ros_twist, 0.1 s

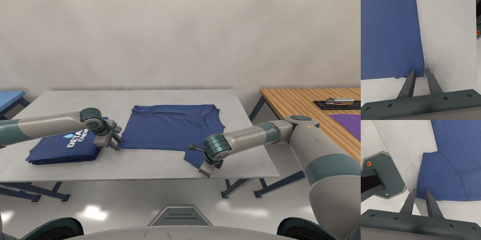R 353 -131 819, 8 -5 -100, 85 -52 9, 32. L 488 358 820, 11 0 -99, -99 1 -11, 34. Base. Head 0 48. Camera 134 1 1434, 67 0 -75, 0 -100 0

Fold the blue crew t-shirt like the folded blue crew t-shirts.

right_twist: {linear: {x: 0.000, y: -0.001, z: -0.008}, angular: {x: 0.00, y: 0.00, z: 0.00}}
right_gripper: {position: 0.032}
left_twist: {linear: {x: 0.004, y: 0.000, z: -0.014}, angular: {x: 0.00, y: 0.00, z: 0.00}}
left_gripper: {position: 0.034}
cmd_vel: {linear: {x: 0.000, y: 0.000}, angular: {z: 0.00}}
head: {pan: 0.00, tilt: 0.00}
